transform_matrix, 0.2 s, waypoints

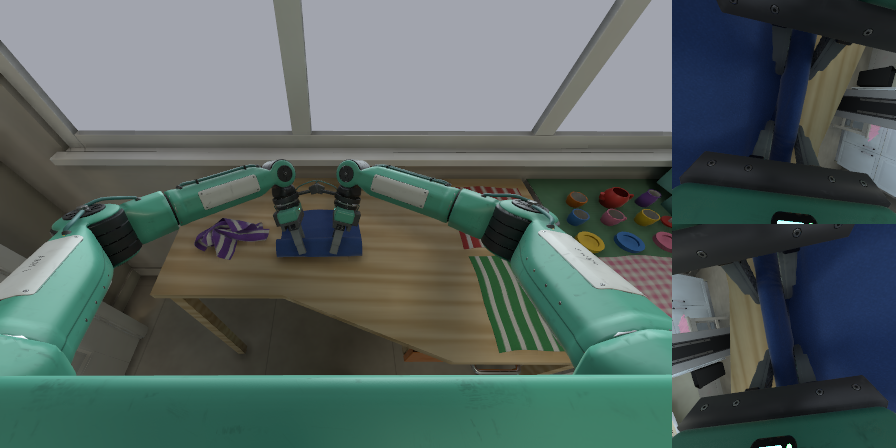R 540 5 765, -52 25 -82, 85 0 -53, 28. L 540 93 765, -52 -26 -81, -84 -1 55, 28. Base. Head 0 52. Camera 130 0 1396, 61 0 -79, 0 -100 0
right matrix: 0.132 0.845 -0.518 0.540 0.969 0.001 0.248 0.005 0.210 -0.534 -0.819 0.765; gripper: 0.028
left matrix: 0.148 -0.838 -0.525 0.540 -0.966 -0.008 -0.259 0.093 0.213 0.545 -0.811 0.765; gripper: 0.028
base: 0.000 0.000 0.000
head: -0.002 0.907

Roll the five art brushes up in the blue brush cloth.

right matrix: 0.150 0.795 -0.588 0.540 0.969 0.001 0.248 0.005 0.198 -0.607 -0.770 0.764; gripper: 0.026
left matrix: 0.166 -0.787 -0.594 0.540 -0.966 -0.008 -0.259 0.094 0.199 0.617 -0.761 0.764; gripper: 0.026
